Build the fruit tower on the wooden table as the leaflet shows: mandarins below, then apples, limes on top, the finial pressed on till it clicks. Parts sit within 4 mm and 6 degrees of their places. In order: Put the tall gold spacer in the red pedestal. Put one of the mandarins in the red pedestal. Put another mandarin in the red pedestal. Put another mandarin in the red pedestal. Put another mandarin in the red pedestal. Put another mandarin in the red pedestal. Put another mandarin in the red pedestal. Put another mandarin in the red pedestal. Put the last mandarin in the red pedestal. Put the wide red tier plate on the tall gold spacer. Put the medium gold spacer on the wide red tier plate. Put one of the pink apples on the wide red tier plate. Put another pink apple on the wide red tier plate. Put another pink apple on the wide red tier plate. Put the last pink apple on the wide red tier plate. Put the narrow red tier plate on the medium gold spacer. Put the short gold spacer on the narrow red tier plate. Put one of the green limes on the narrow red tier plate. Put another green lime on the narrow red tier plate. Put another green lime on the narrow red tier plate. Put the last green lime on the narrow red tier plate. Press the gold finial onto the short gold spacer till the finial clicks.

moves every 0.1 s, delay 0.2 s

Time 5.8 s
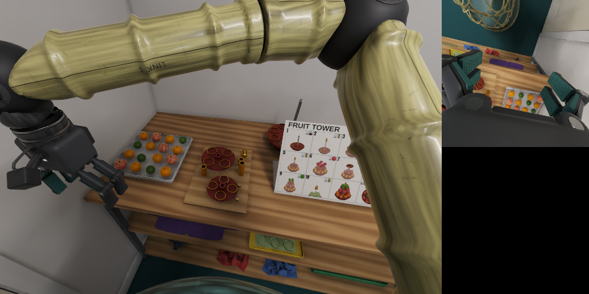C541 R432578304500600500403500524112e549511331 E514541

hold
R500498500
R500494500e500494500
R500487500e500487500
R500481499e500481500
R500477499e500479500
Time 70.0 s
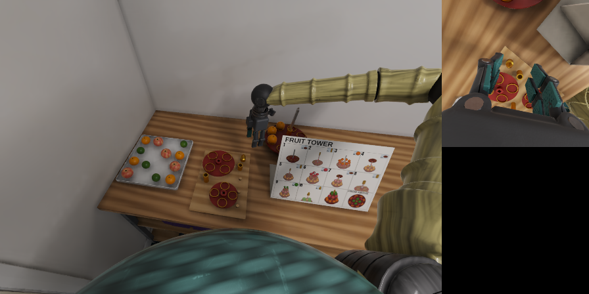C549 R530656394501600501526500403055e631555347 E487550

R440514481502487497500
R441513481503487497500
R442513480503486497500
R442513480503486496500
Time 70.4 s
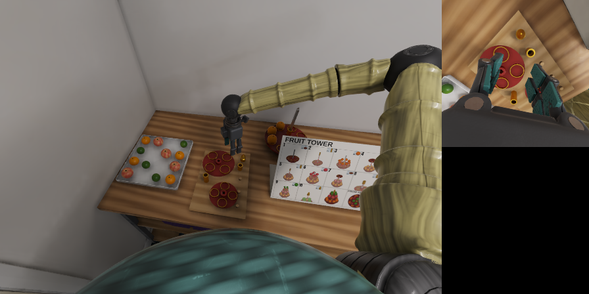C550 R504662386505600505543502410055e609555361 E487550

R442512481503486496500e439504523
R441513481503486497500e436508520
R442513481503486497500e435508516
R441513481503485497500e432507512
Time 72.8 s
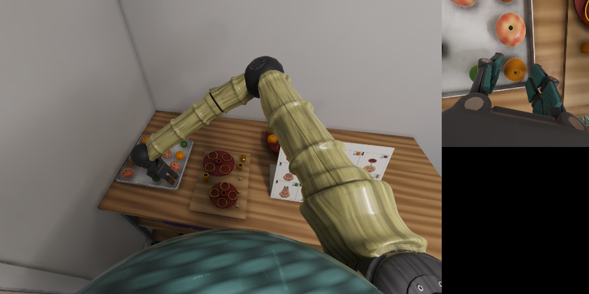C549 R436688363514597522586500448055e528570374 E487550

R500504499501500500487
hold
R500500499500500500500
hold
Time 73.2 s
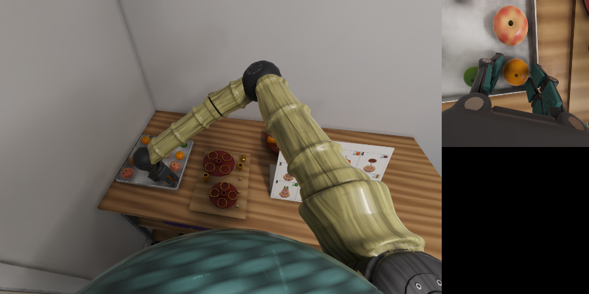C549 R436690363514596523586500448047e527572374 E487550

R500496500
R500490500500500500495
R500479500
R502468501
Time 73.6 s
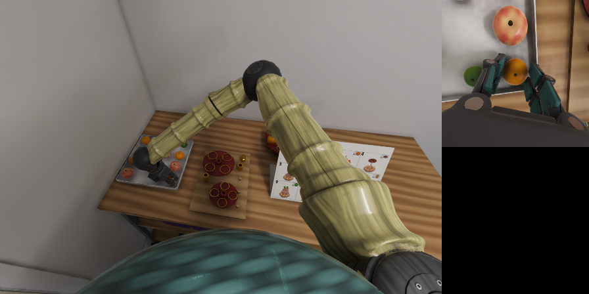C550 R436689363513597522586500448045e528570374 E487550

R510460504
R522459506
R533460509
R543461513
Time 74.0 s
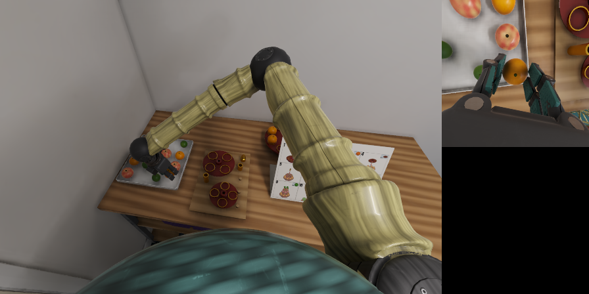C549 R441673365513597523586500448045e536559375 E487550

R548462514e556472497
R550462515e559475494
R550462515
R550462514
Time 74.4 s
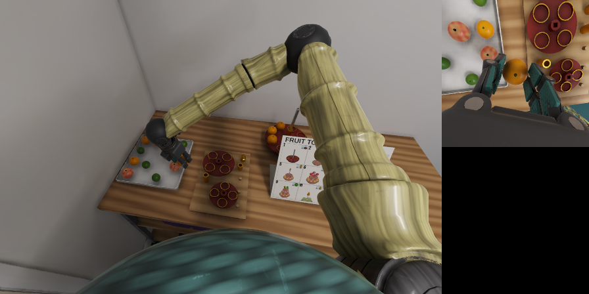C549 R460656370513597523586501448045e559547374 E487550

R549462514
R550462514
R550462515e558482478
R550462515e558486476
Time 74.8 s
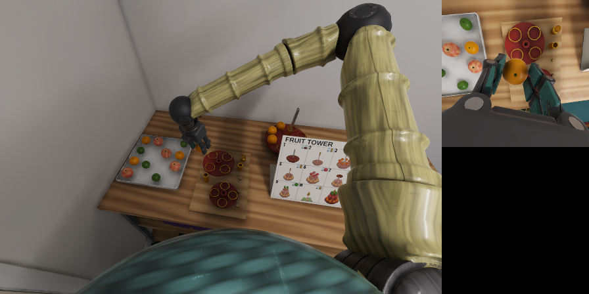C549 R481640377513597523586501448045e584536367 E487550

R550463514
R550463515
R551468515
R553475516
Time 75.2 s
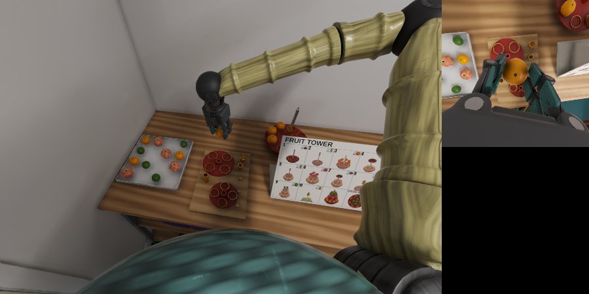C549 R503624383513597523586501448045e609530355 E487550

R557484517e551509468
R560494517e550516468
R561499518e547518467
R562500518
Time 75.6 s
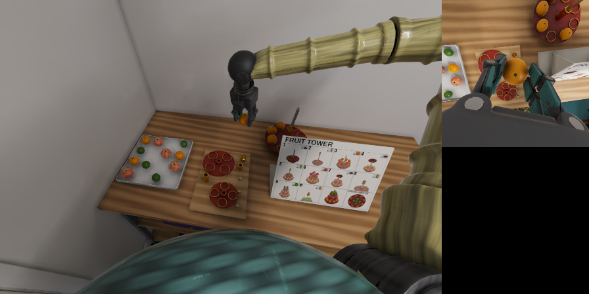C549 R527616390513597522586501449045e631533341 E487550

R561500517
R561499517
R562500518
R562500518
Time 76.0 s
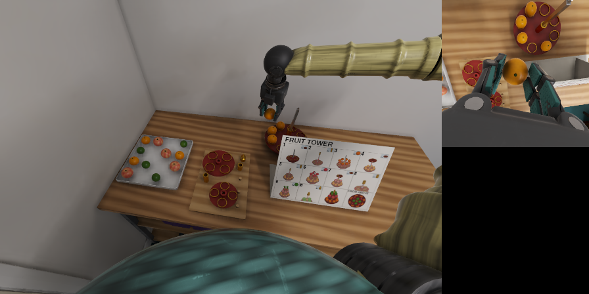C549 R553616398513597522586501448045e649541326 E487550

R562500519e527523469
R561500518
R561500518
R560500518500500499500
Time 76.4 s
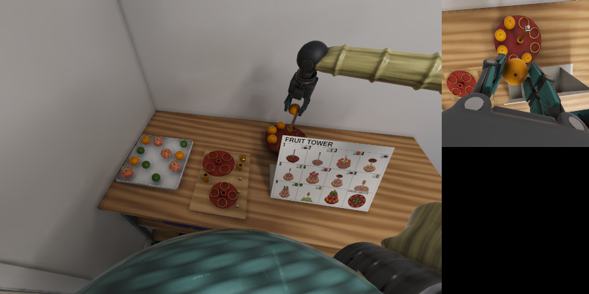C549 R580616406513597522586501448045e661550312 E487550

R553508515
R541520512
R527535508
R513550504
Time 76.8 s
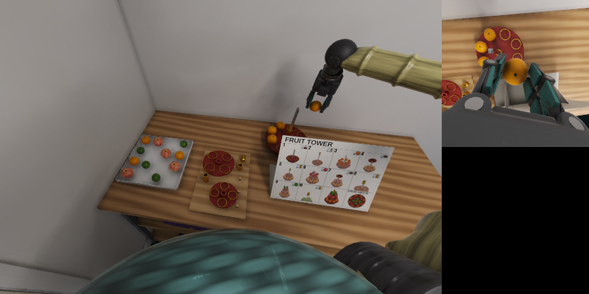C549 R602620412513597522586500449045e666557303 E487550

R503559501
R499563500
R499561499
R499560499e494509513
